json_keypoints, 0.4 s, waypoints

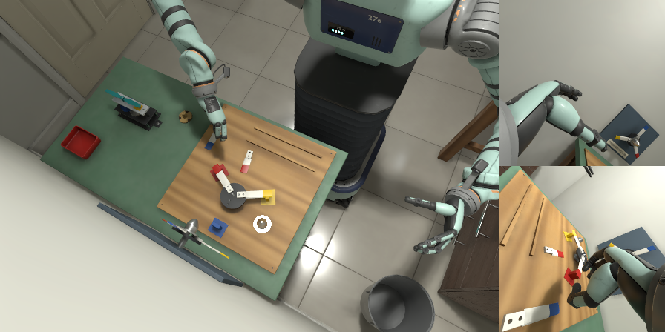R 442 -235 76, 32 1 -95, 57 80 20, 16, tips 14 19 90, 14 59 91, 5 36 62. L 473 283 178, 48 -87 11, -86 -49 -12, 81, tips 13 10 103, 18 -89 104, 3 -89 105. Base. Camera 722 124 867, -27 -27 -92, -48 87 -11
{"right": {"points": [403.1, -236.2, 189.3, 431.5, -248.9, 72.0, 451.8, -220.2, 79.3], "thumb": [13.7, 19.3, 90.2], "index": [14.0, 59.4, 91.3], "middle": [5.5, 36.3, 62.1]}, "left": {"points": [416.0, 387.4, 164.2, 430.1, 258.3, 171.7, 516.8, 307.6, 184.1], "thumb": [12.7, 10.3, 103.3], "index": [17.8, -89.0, 104.3], "middle": [3.4, -89.5, 105.3]}, "base": [0.0, 0.0, 0.000]}

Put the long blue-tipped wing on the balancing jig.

{"right": {"points": [399.3, -261.3, 184.9, 411.2, -277.6, 65.2, 419.4, -242.6, 66.7], "thumb": [13.7, 18.9, 90.2], "index": [13.8, 59.7, 91.0], "middle": [5.5, 36.3, 62.2]}, "left": {"points": [416.3, 387.7, 163.9, 430.3, 258.6, 171.5, 517.1, 307.9, 183.8]}, "base": [0.1, 0.1, 0.000]}
